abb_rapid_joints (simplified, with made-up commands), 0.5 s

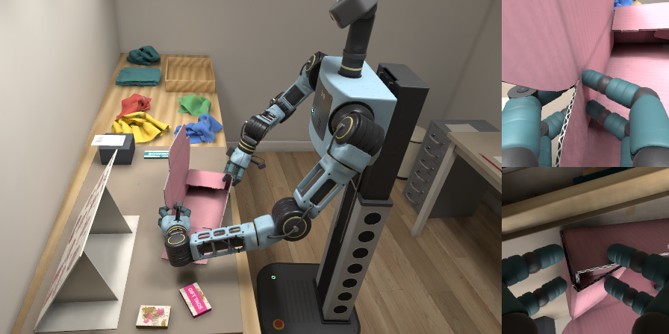R joints 21 32 -60 125 18 -82 -17, 380 -32 860, 41 25 -88, 2 96 28, 35, tips 19 -25 110, 19 26 110, -19 26 110, -19 -26 110. L joints 27 13 -2 52 89 -83 -19, 547 130 860, 19 -95 -25, -98 -16 -15, 0, tips 19 3 124, 19 -9 129, -19 -6 128, -19 7 126. Torso joints 735. Base. Camera 403 1037 1669, -8 -82 -57, -100 4 8
T_ROB_R: MoveAbsJ [20.9,32.2,-59.8,125.4,18.2,-81.9,-16.8], v10, fine, tool0;
T_ROB_R: g_MoveTo 34.7;
T_ROB_R: Set_thumb [18.6,-25.2,109.7];
T_ROB_R: Set_index [18.6,25.7,110.0];
T_ROB_R: Set_middle [-18.6,25.8,109.9];
T_ROB_R: Set_ring [-18.6,-25.9,110.1];
T_ROB_L: MoveAbsJ [26.9,13.2,-1.7,51.6,89.4,-82.9,-18.6], v10, fine, tool0;
T_ROB_L: g_MoveTo 0.0;
T_ROB_L: Set_thumb [18.8,3.1,124.2];
T_ROB_L: Set_index [18.6,-8.8,128.5];
T_ROB_L: Set_middle [-18.6,-5.7,127.8];
T_ROB_L: Set_ring [-18.6,6.9,126.4];
Set_torso [734.5];
Set_base [0.0,0.0,0.0];

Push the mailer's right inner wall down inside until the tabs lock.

T_ROB_R: MoveAbsJ [23.4,30.0,-59.1,121.1,20.5,-83.7,-18.3], v40, fine, tool0;
T_ROB_R: g_MoveTo 34.9;
T_ROB_R: Set_thumb [18.6,-25.6,109.4];
T_ROB_R: Set_index [18.6,25.4,109.5];
T_ROB_R: Set_middle [-18.6,31.8,110.9];
T_ROB_R: Set_ring [-18.6,-26.5,109.8];
T_ROB_L: MoveAbsJ [27.5,13.0,-1.8,49.5,89.3,-82.7,-20.0], v20, fine, tool0;
T_ROB_L: Set_thumb [18.1,-9.4,116.7];
T_ROB_L: Set_index [18.6,23.6,104.2];
T_ROB_L: Set_middle [-18.6,24.0,105.1];
T_ROB_L: Set_ring [-18.6,-22.7,105.4];
Set_torso [733.7];
Set_base [0.1,-0.1,0.0];
